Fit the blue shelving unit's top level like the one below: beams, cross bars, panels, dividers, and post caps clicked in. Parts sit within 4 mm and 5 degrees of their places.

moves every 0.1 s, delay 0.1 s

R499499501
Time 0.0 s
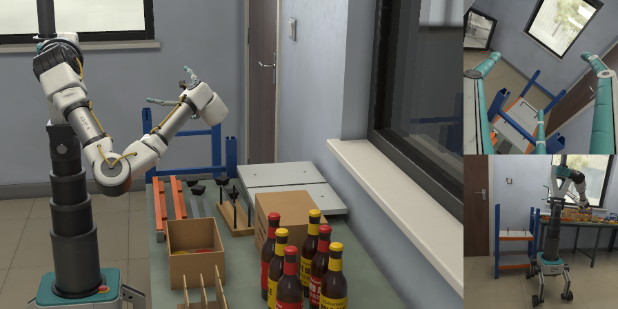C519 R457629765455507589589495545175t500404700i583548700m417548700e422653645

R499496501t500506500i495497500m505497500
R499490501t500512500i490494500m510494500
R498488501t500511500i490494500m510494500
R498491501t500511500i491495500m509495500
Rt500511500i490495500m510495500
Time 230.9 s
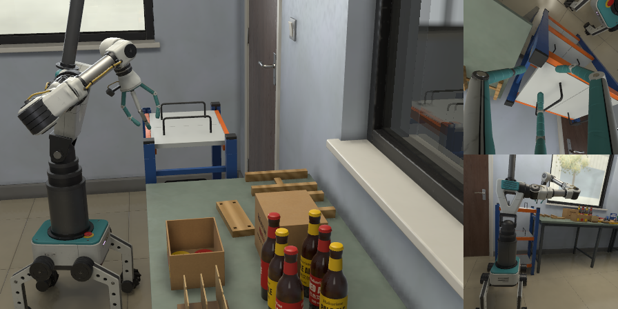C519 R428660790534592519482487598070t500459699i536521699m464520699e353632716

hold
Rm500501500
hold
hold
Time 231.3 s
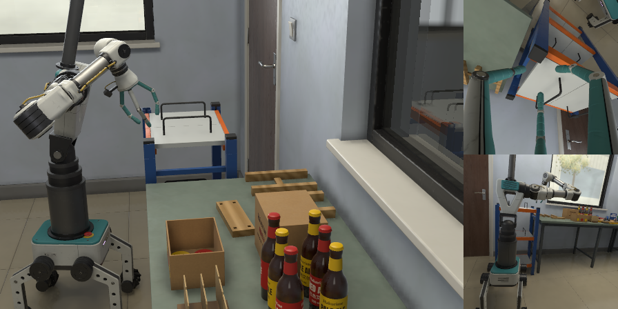C519 R428658791538590521481485597070t500459699i536521699m464521699e351634716

R499499501 B498500500
B493500500
B485500500
R498498501 B477500500
B469500500
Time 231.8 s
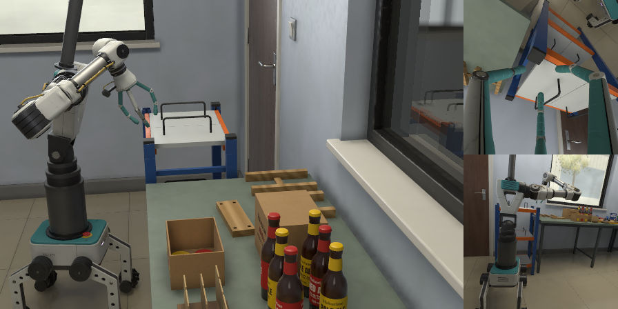C519 R426658791538590521481485597070t500459699i536521699m464521699e348634716

B461500500
B454500501
B447500501
B442500500
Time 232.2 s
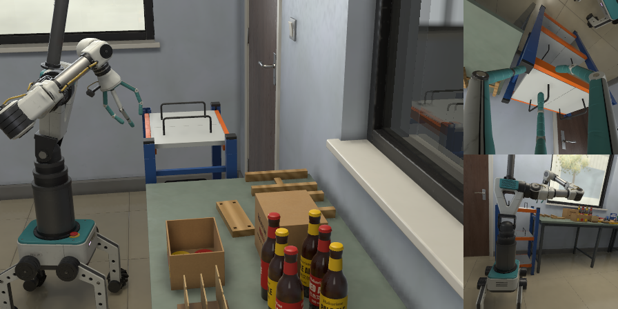C519 R411658791538590521481485597070t500459699i536521699m464521699e333634716

B437500500
B433500500
B429500500
B426500500
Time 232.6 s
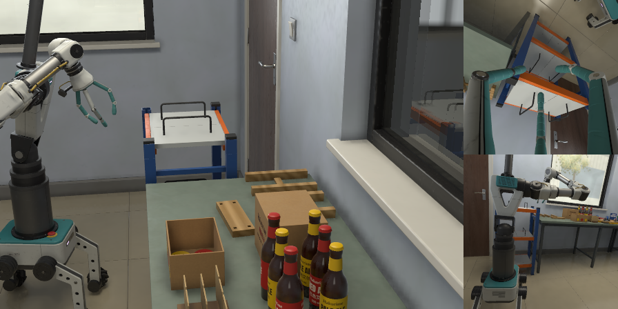C519 R385658792538590521481485597070t500459699i536521699m464521699e308634717

B425500500
B424500501
B424500501
B425500500
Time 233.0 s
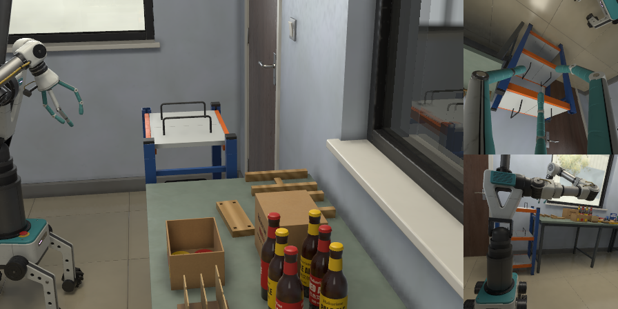C519 R355658794538590521481485597070t500459699i536521699m464521699e277634719

B428500500
B431500500
B434500500
B438500500
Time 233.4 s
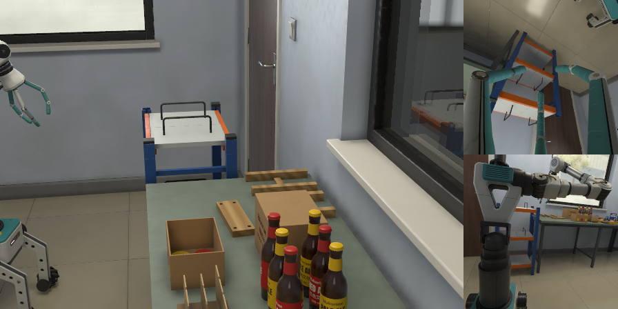C519 R325658795538590522481485597070t500459699i536521699m464521699e248634720

B444500500
B450500500
B457500500
B464500500
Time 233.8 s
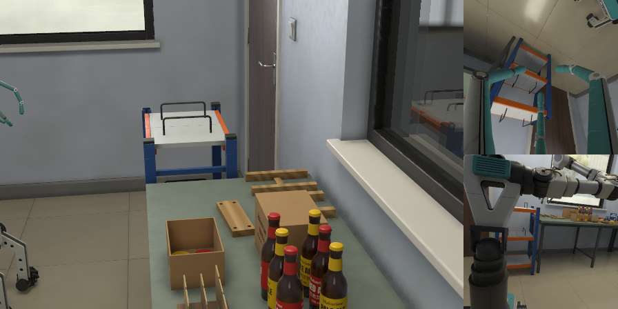C519 R301658796538590521481485597070t500459699i536521699m464521699e224634721

B472500500
B480500500
B488500500
hold
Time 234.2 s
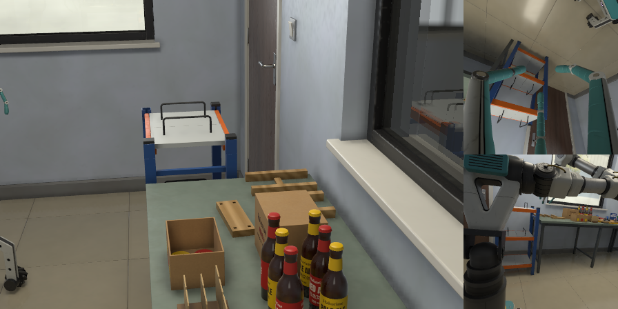C519 R289658797538590522481485597070t500459699i536521699m464521699e211634721

hold
hold
hold
hold
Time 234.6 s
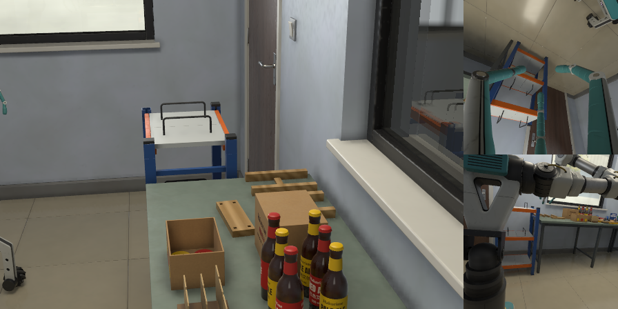C519 R288658797538590522481485597070t500459699i536521699m464521699e210634721

hold
R500505502
R501513503
R502527504
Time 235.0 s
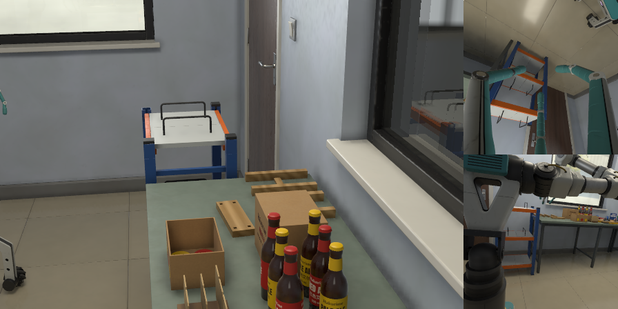C519 R288659797538590522481485597070t500459699i536521699m464521699e210634721

R504539505499499500500
R505553507
R507562508
R507567508500499499500
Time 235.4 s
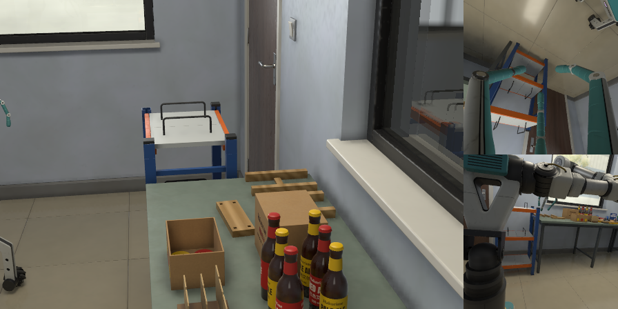C519 R290673798538590521480485597070t500459699i536521699m464521699e208638721

R508569508500499499500
R507569508499499499500
R508570509499499500500
R508570509499499500500
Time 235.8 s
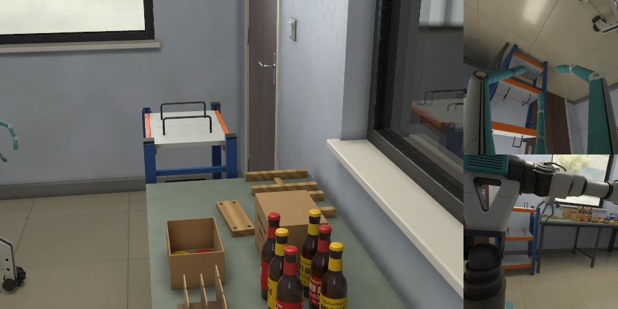C519 R293696801538590521479486597070t500459699i536521699m464521699e205641721

R508570509
R507569508499499499500
R507569508499499499500
R507569509
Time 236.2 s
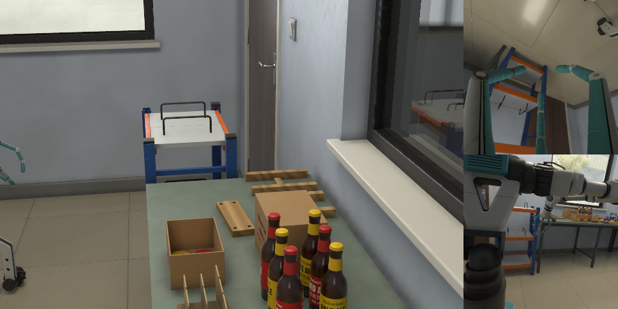C519 R296720803538590521478487597070t500459699i536521699m464521699e211641721

R508569509499499500500
R508569509
R508569509499498500500
R507569509
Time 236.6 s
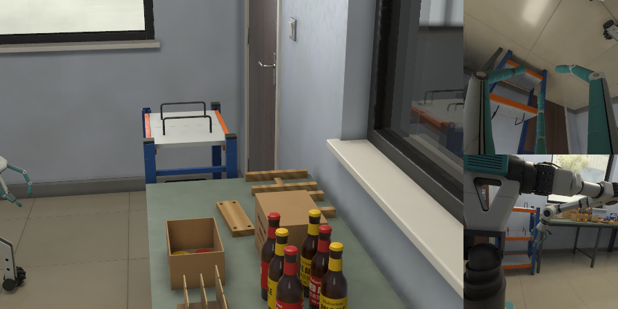C519 R299744806538590521477488597070t500459699i536521699m464521699e225641723

R507569509e541528514
R508569509500499499500e539533517
R508570509499499499500e533540518
R508570509e528544519
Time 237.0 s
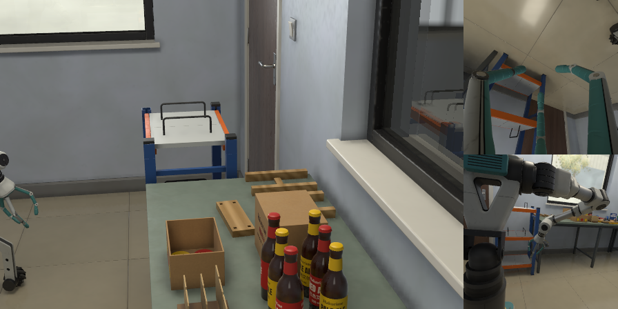C519 R302768808537590521475488596070t500459699i536521699m464521699e240649728

R508569509499499499500e519550520
R508569508e510555520
R508569508e504557521
R507569508499499499500e501557524
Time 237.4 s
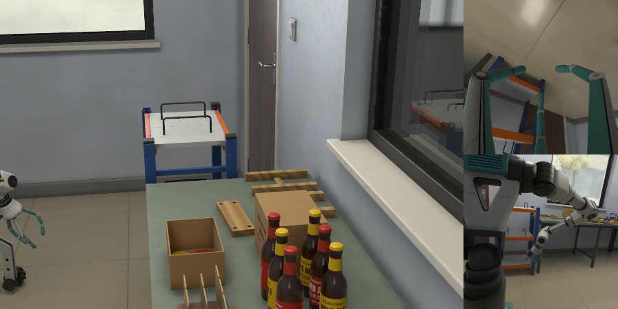C519 R305792811537590521474489596070t500459699i536521699m464521699e248665734

R508569509e501555527
R508569508499499499500e500554530
R508569508e503551534
R508569508499499500500e508547538
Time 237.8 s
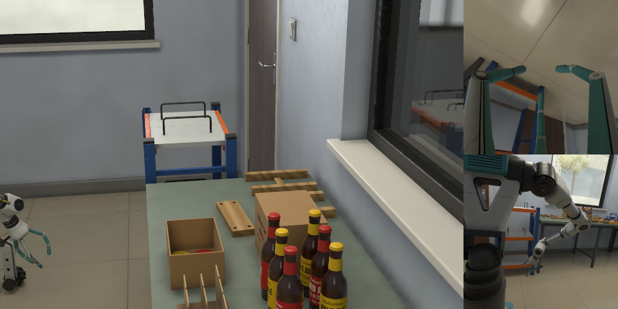C519 R308816813537590520473490596070t500459699i536521699m464521699e249684743

R508569508e514543544
R508569508499499499500e516541550
R507568508499499499500e515541556
R506562508e517536559
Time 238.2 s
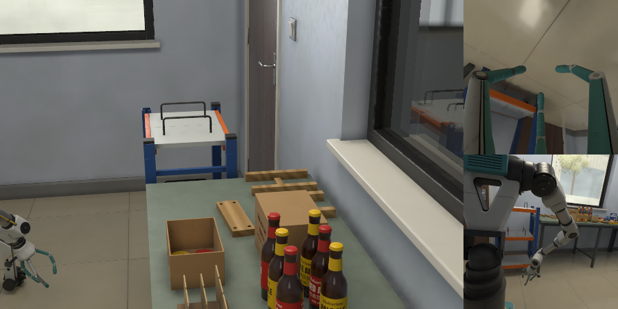C519 R311840816537591521471490595070t500459699i536521699m464521699e253699757

R505555506e522529562
R506540504499499499500e523519556
R507526502e521511547
R505512500
